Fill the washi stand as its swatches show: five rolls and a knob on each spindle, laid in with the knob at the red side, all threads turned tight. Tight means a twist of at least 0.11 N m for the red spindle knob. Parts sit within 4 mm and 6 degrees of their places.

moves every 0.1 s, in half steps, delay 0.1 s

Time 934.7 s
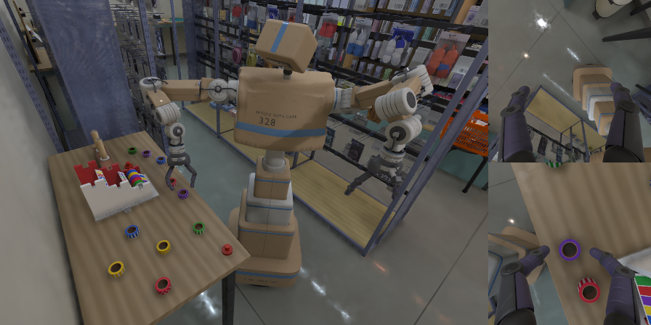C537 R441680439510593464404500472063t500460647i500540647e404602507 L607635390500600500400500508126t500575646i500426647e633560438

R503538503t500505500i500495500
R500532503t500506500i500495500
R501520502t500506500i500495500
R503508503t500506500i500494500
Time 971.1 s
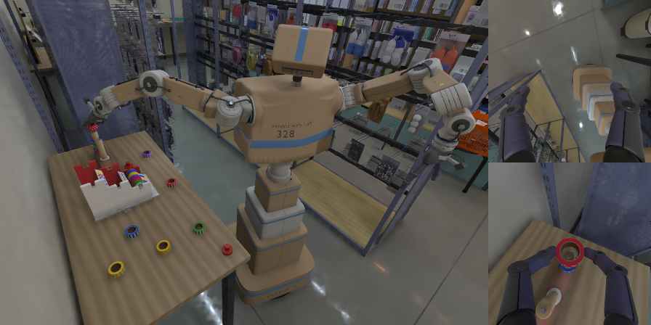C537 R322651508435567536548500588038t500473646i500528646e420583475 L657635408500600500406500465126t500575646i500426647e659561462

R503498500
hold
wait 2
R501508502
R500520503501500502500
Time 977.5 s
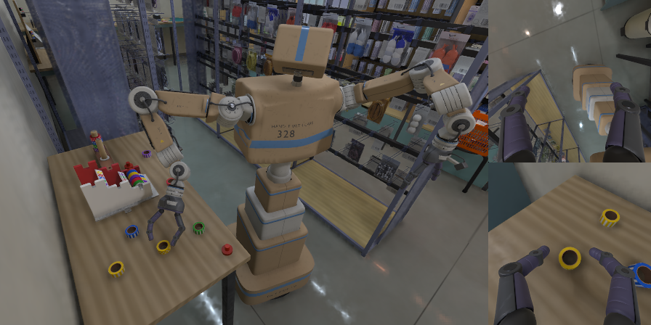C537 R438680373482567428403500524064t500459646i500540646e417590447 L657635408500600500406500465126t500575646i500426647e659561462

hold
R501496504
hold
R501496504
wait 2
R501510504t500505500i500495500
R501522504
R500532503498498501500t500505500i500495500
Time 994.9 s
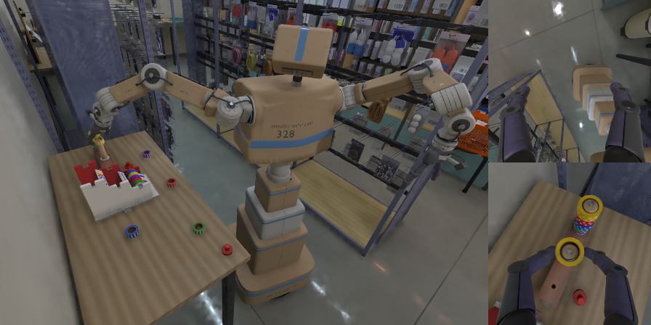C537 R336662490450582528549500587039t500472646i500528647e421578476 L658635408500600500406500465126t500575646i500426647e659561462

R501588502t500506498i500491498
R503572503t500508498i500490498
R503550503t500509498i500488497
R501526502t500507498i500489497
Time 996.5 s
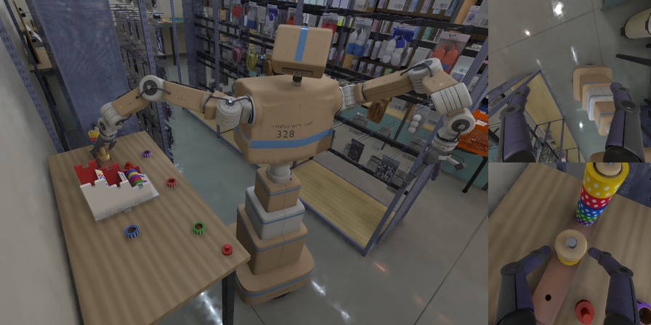C537 R336674490450582528549500587063t500460646i500539647e419589475 L657635408500600500406500465126t500575646i500426647e659561462

R505390490500498500500
R511396473500496500500
R523426441499492498500
R535452411499488498500
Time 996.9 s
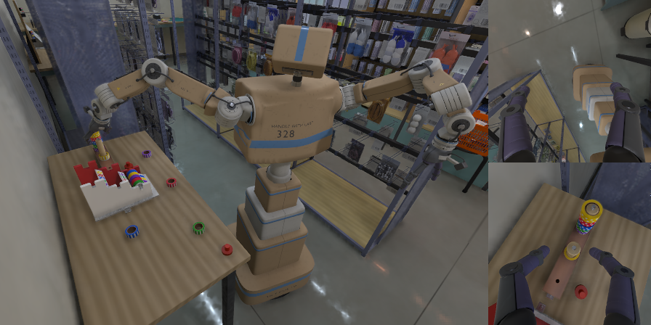C537 R337652486449581528547500588064t500459646i500540647e423574475 L657635408500600500406500465126t500575646i500426647e659561462

R541470400500486500500
R544474397500486500500i500500499e516464476
R548474399499486498500e515468477
R551474399499486498500e514470473
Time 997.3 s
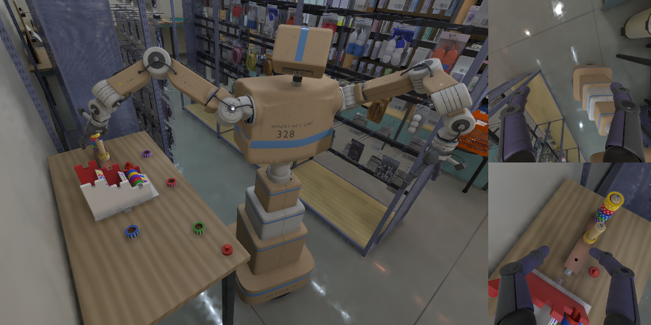C537 R346646464447582523538499592064t500459646i500540647e427564470 L657635408500600500406500465126t500575646i500426647e659561462

R555478401498486501500
R558484404498486501500
R559490406499486498500
R565494406499486498500
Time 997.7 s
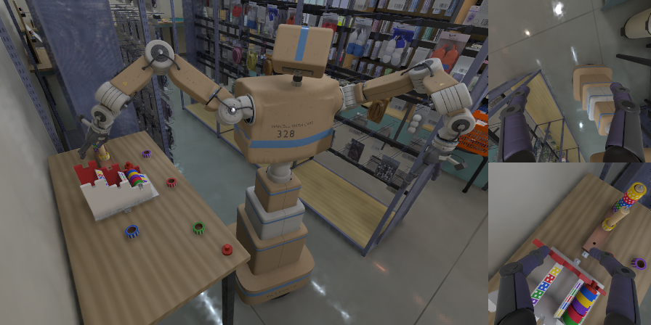C537 R357642443444581517528500596064t500459646i500540646e430558464 L658635408500600500406500465126t500575646i500426647e659561462

R569498405499486498500
R570498409499486498500
R573502412499486498500
R575508418500486500500
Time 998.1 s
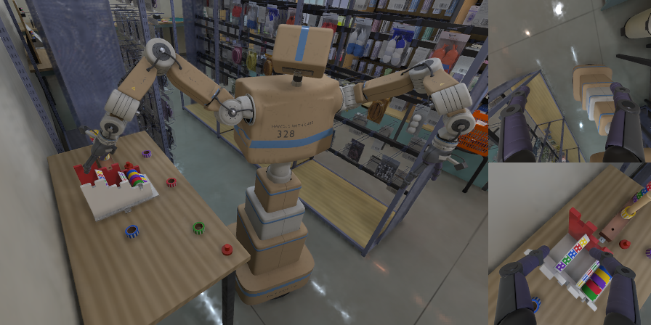C537 R371642422443582511518500598064t500459646i500540646e432555455 L657635408500600500406500465126t500575646i500426647e659561462

R578522421500486500500
R574536427499486498500
R568556435499488498500
R563574444499490498500
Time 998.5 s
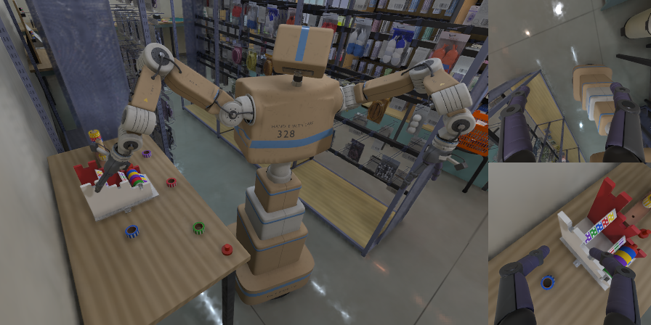C537 R386648405442582505508500600064t500459646i500540646e432556444 L658635408500600500406500465126t500575646i500426647e659561462

R560584450500490500500
R558584454500490500500
R556584458500492500500
R551580462499492498500e503574435
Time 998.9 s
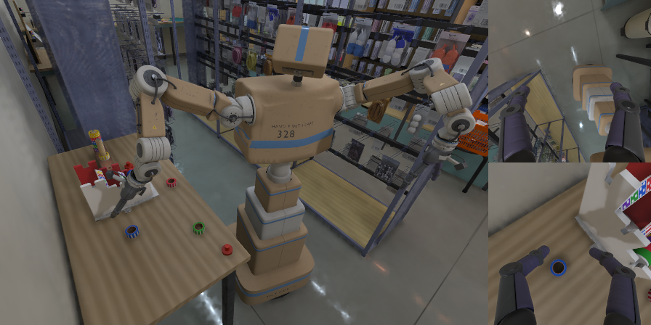C537 R399666393442582502502499600064t500459646i500540646e430568429 L657635408500600500406500465126t500575646i500426647e660560462

R537564476e507556452
R522542489497496500500
R510520497
R504506499
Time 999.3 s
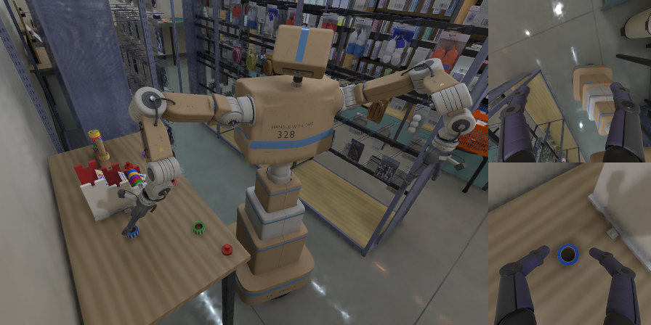C537 R405679388442582500499499600064t500459646i500540646e430581420 L658635408500600500406500465126t500575646i500426647e660561462

R503498500
hold
hold
hold
R500508503t500505500i500495500
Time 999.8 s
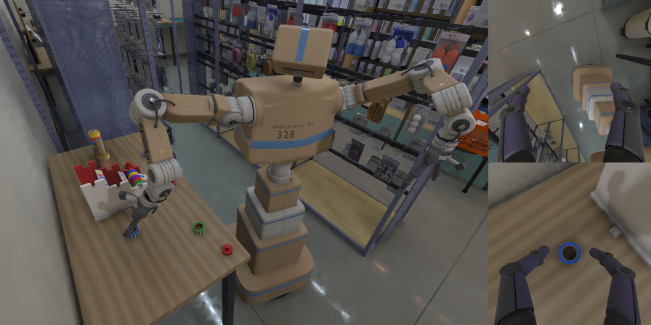C537 R406680388442582499498500600064t500459646i500540646e430582419 L658635408500600500406500465126t500575646i500426647e659561462

R500522503
R500534503t500505500i500495500
R500538503t500505500i500495500
R500530503t500505500i500495500
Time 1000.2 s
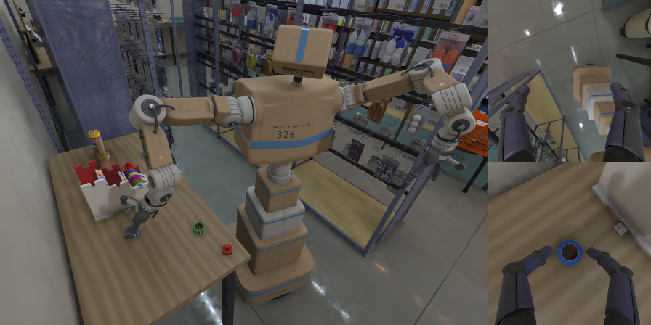C537 R406685388442582499498500600054t500465646i500535646e429586418 L657635408500600500406500465126t500575646i500426647e659561462

R501518504t500505500i500495500
R501506504t500505500i500495500
Rt500505500i500495500
Rt500505500i500495500
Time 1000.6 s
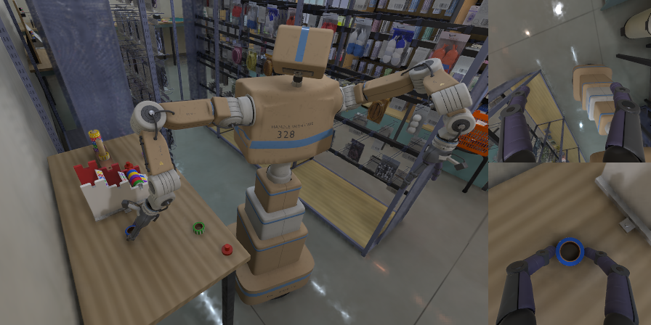C537 R405690388442582499498500600042t500471646i500529646e429590417 L658635408500600500406500465126t500575646i500426647e660561462

Rt500502499i500497499
R500492503t500506498i500491498
R497476505t500510497i500485496
R492454509t500511497i500484496
R481428518500502500500t500512497i500483495
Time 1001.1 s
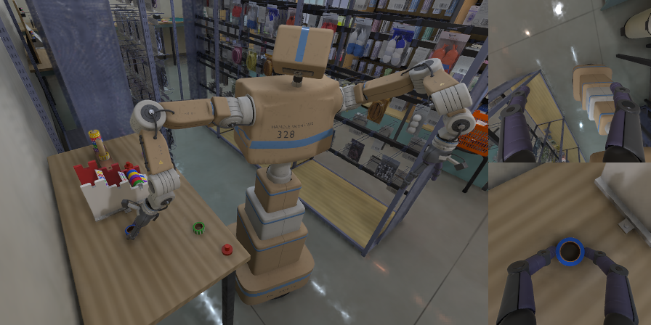C537 R405688388442582499498500600039t500473646i500528646e429589418 L657635408500600500406500465126t500575646i500426647e659561462

R466410528500504500500
R457402539500508500500
R451400544501508502500t500511497
R452400546501508502500
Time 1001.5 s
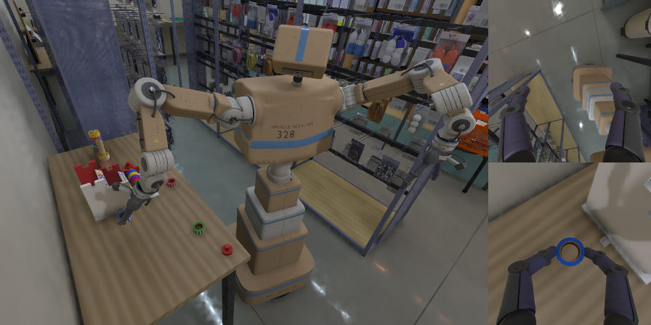C537 R399672393443582500501500600038t500473646i500528646e429573426 L658635408500600500407500465126t500575646i500426647e660561462

R452400546500508500500
R452402546500510500500
R449406551500510500500
R441430563501510502500
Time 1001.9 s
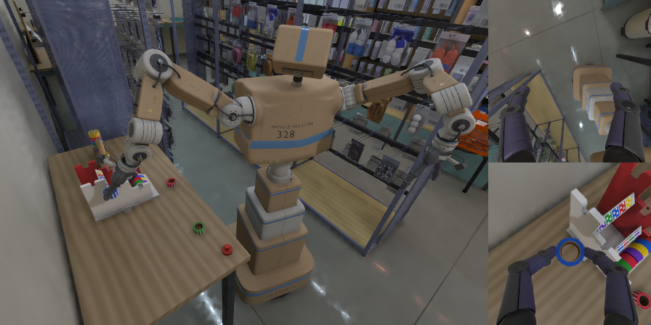C537 R389651402443582503507500600038t500473646i500528646e433557440 L657635408500600500406500465126t500575646i500426647e659561462

R431456574501512502500
R426478583500514500500
R428490585500514500500
R431496589501514502500
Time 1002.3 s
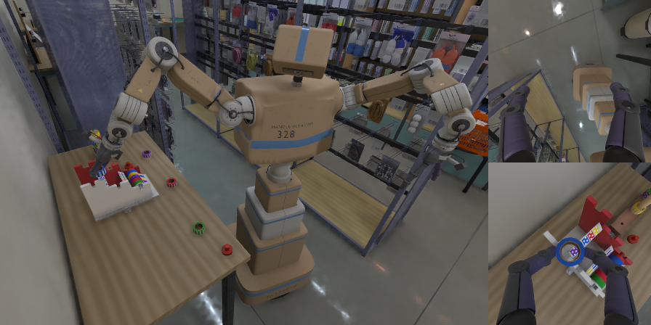C537 R375641417443582508515500599038t500473646i500528646e434553452 L657635408500600500406500465126t500575646i500426647e659561462

R432496594501514502500
R434496598501514502500
R436498598500514500500
R442502599500514500500
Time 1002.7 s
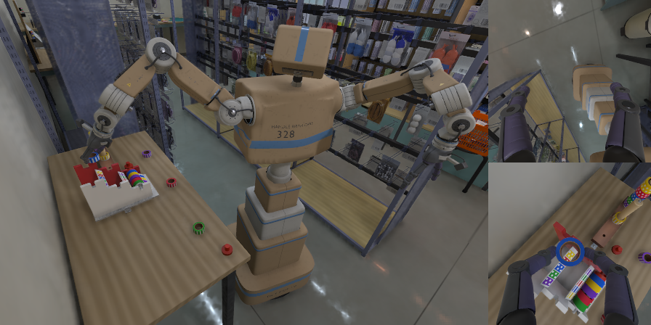C537 R361641436445582515525500597038t500473646i500528646e432555460 L657635408500600500406500465126t500575646i500426647e659561462

R446506600501514502500
R449508601500514503500
R451510604498514501500
R454510604500514500500
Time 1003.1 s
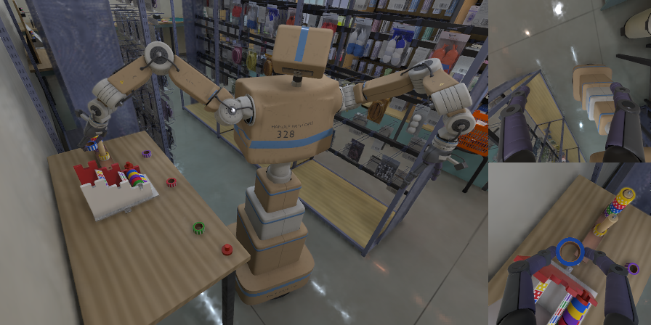C537 R349643458447582520535500594038t500473646i500528646e429559466 L657635408500600500406500465126t500575646i500426647e659561462

R457512604501514502500
R462512600501512502500
R467514594501510502500
R477516572501508502500
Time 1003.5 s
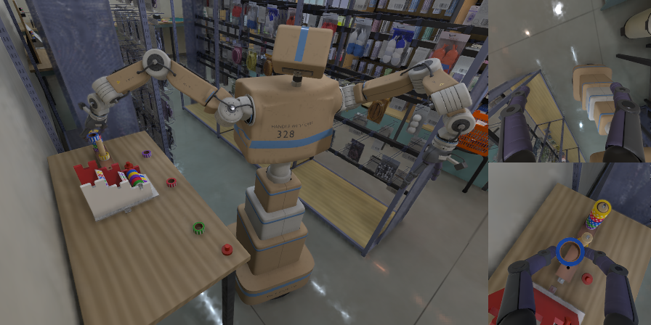C537 R339646479449582525544500590038t500473646i500528646e426566472 L657635408500600500406500465126t500575646i500426647e659561462

R487518547500506500500
R495512522
R499504508
R501498504500502503500
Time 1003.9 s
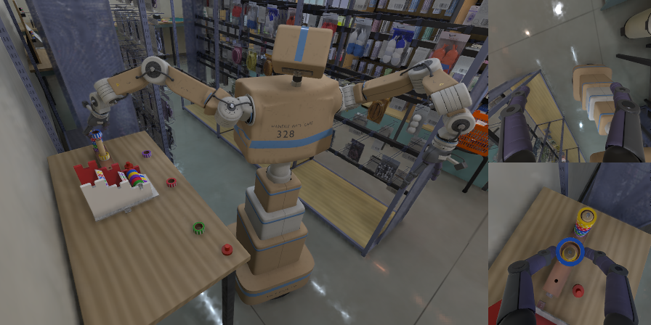C537 R336650490450582527547500588038t500473646i500528646e424572474 L657635408500600500407500465126t500575646i500426647e659561462

hold
hold
hold
R500510503
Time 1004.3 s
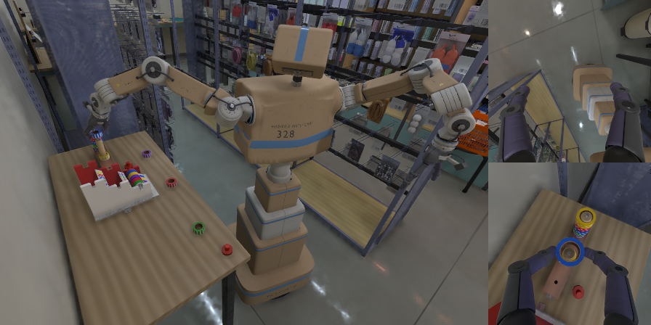C537 R336650490450582528548500588038t500473646i500528646e424572474 L657635408500600500406500465126t500575646i500426647e659561462

R500522503
R500528503
R501530502
R501540502
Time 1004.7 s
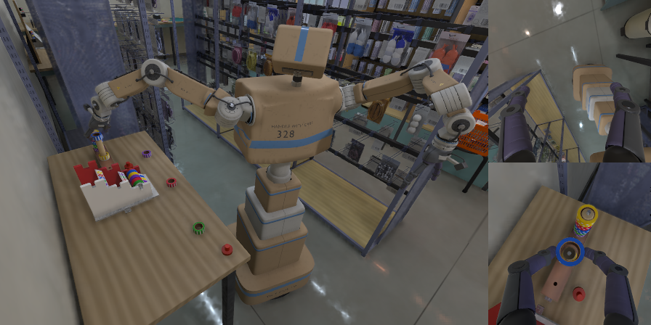C537 R336654490450582528548500588038t500473646i500528646e423574475 L657635408500600500406500465126t500575646i500426647e659561462

R501552502
R501568502e485550504
R501576502e483560504
R503566503
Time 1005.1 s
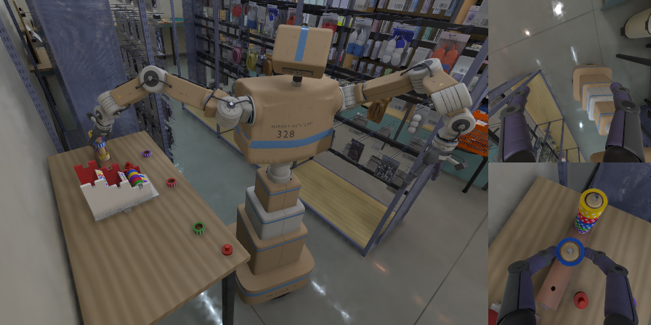C537 R336666490450582528548500588038t500473646i500528646e420582475 L657635408500600500406500465126t500575646i500426647e659561462

R501546502
R501522502
R501504502
hold
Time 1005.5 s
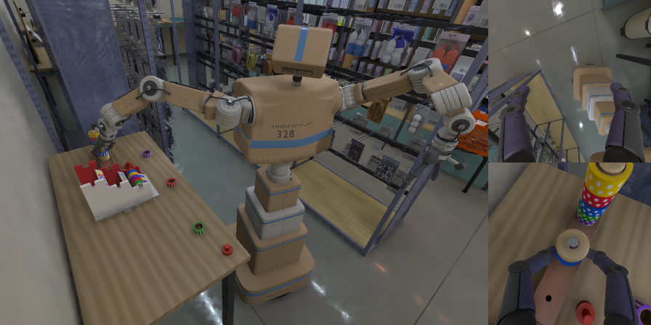C537 R335676490449582528548500588038t500473646i500528646e419589475 L657635408500600500406500465126t500575646i500426647e659561462

hold
Rt500508498i500487497
R503496503t500503499i500496499
R503494503t500499500i500501500
R500490503t500497500i500503500
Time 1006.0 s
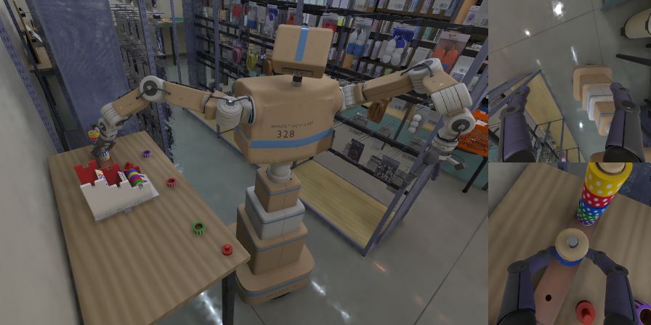C537 R336676490450582528548500588040t500472646i500528646e419589475 L657635408500600500406500465126t500575646i500426647e659561462

R500474503t500495500i500505500
R503454503t500487500i500512500
R503426503t500490500i500509500
R506408500
